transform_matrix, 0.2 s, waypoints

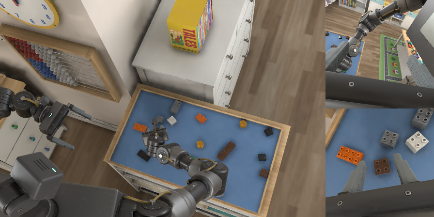R 548 -92 61, 62 23 -75, 36 -93 0, 52. L 347 56 527, -27 -92 -28, -96 25 11, 110. Camera -5 -452 1615, 38 20 -90, 16 -98 -15
right matrix: 0.698 0.355 0.622 0.548 0.267 -0.935 0.235 -0.092 0.665 0.002 -0.747 0.061; gripper: 0.052
left matrix: 0.035 -0.963 -0.268 0.347 -0.304 0.245 -0.921 0.056 0.952 0.114 -0.284 0.527; gripper: 0.110

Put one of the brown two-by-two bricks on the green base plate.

right matrix: 0.695 0.359 0.623 0.550 0.270 -0.933 0.237 -0.091 0.667 0.003 -0.745 0.030
left matrix: 0.034 -0.963 -0.267 0.347 -0.304 0.245 -0.921 0.056 0.952 0.113 -0.285 0.528
